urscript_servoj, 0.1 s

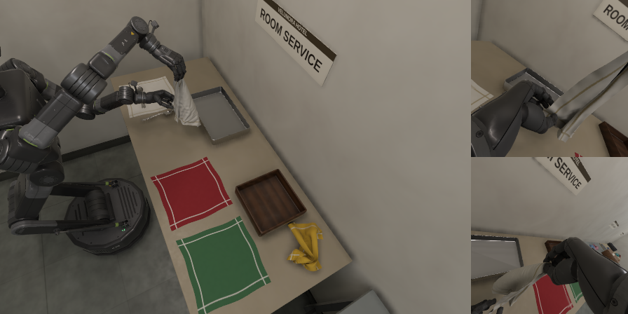R joints 126 -4 -117 51 87 -89 88, 623 -42 1207, 13 -11 -99, 75 -63 17, 0, tips 17 49 120, 23 59 126, 3 53 124, -13 51 122, -28 53 109. L joints 27 8 -29 105 -4 -53 100, 588 19 993, 55 -76 -34, -81 -59 0, 18, tips 16 -33 123, 21 -64 124, 4 -67 124, -12 -66 122, -28 -68 109. Torso joints 307. Base. Camera 403 -901 1875, 31 47 -82, 89 -45 8
servoj([2.1964, -0.0759, -2.0431, 0.8981, 1.5207, -1.5620, 1.5297]) # right
rq_move(255) # right
set_thumb([0.017, 0.049, 0.120]) # right
set_index([0.023, 0.059, 0.126]) # right
set_middle([0.003, 0.053, 0.124]) # right
set_ring([-0.013, 0.051, 0.122]) # right
set_little([-0.028, 0.053, 0.109]) # right
servoj([0.4710, 0.1412, -0.5046, 1.8406, -0.0681, -0.9166, 1.7497]) # left
rq_move(207) # left
set_thumb([0.016, -0.033, 0.123]) # left
set_index([0.021, -0.064, 0.124]) # left
set_middle([0.004, -0.067, 0.124]) # left
set_ring([-0.012, -0.066, 0.122]) # left
set_little([-0.028, -0.068, 0.109]) # left
set_torso([0.307])
set_base([0.000, 0.000, 0.0000])

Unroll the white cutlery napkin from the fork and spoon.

set_thumb([0.018, 0.067, 0.110]) # right
set_index([0.020, 0.041, 0.118]) # right
set_middle([0.004, 0.048, 0.121]) # right
rq_move(236) # left
set_thumb([0.017, -0.045, 0.120]) # left
set_index([0.021, -0.058, 0.123]) # left
set_middle([0.004, -0.063, 0.124]) # left
set_ring([-0.012, -0.064, 0.122]) # left
set_little([-0.028, -0.065, 0.109]) # left
set_base([0.000, 0.000, -0.0001])
